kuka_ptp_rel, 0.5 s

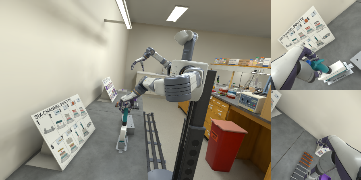R joints 81 103 -50 129 -86 81 -151, 375 -409 462, 0 0 -100, 100 0 0, 96, tips 15 -12 123, 21 106 124, 4 106 125, -13 107 122, -28 104 102. L joints 82 60 -99 136 40 -75 82, 444 186 233, -1 1 -100, -100 5 1, 23, tips 15 -27 124, 24 -65 125, 7 -65 125, -10 -40 62, -21 -39 56. Torso joints 803. Base. Camera 434 1026 565, -4 -98 -22, -99 2 12

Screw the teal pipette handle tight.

R: PTP_REL {A1 1.16, A2 -0.06, A3 -1.57, A4 -0.03, A5 -0.38, A6 -0.16, A7 -0.13}
L: PTP_REL {A1 12.33, A2 6.55, A3 -12.75, A4 -7.65, A5 23.57, A6 32.00, A7 -53.33}
L: GRIP(7.0)
L: SET_thumb({thumb_x -0.1, thumb_y -3.5, thumb_z -2.1})
L: SET_index({index_x -0.9, index_y 2.0, index_z 0.1})
L: SET_middle({middle_x -0.7, middle_y 2.9, middle_z -1.5})
L: SET_ring({ring_x 0.2, ring_y -0.9, ring_z -3.0})
L: SET_little({little_x -0.7, little_y -0.6, little_z -2.9})
SET_torso({t1 1.9})
